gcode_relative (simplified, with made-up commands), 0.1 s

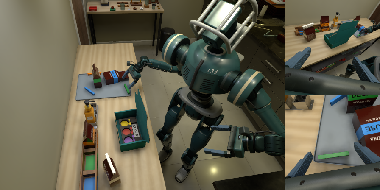R 205 -477 77, 60 -23 -77, -32 -95 4, 110. L 356 243 351, 29 -81 -51, -94 -34 0, 110. Base. Camera 850 321 997, -50 -49 -72, -73 68 5

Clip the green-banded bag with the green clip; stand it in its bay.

T1 G91 G1 X-1.2 Y2.5 Z-0.5 A0.4 B0.2 C-0.6 S110.0
